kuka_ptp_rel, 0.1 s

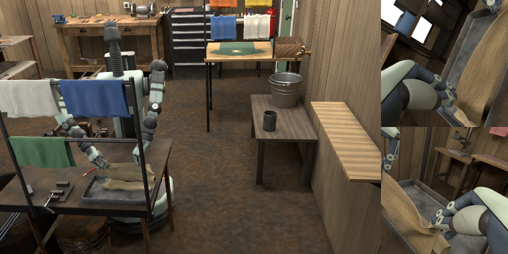R joints 122 22 27 103 -11 14 -13, 575 -36 828, 5 60 -80, 97 14 17, 0, tips 14 39 105, 19 44 106, 5 41 107, -11 38 102. L joints 133 7 9 90 -10 -12 -32, 607 128 843, 2 0 -100, -82 57 -1, 0, tips 14 -40 104, 18 -46 107, 5 -36 104, -10 -38 102. Torso joints 591. Base. Camera 1912 309 1724, -88 4 -47, 7 100 -4

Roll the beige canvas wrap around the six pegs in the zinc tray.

R: PTP_REL {A1 -0.78, A2 -0.11, A3 0.36, A4 -1.76, A5 0.61, A6 -0.85, A7 1.83}
L: PTP_REL {A1 -2.05, A2 -0.31, A3 0.18, A4 -4.01, A5 -0.92, A6 -2.95, A7 -0.84}
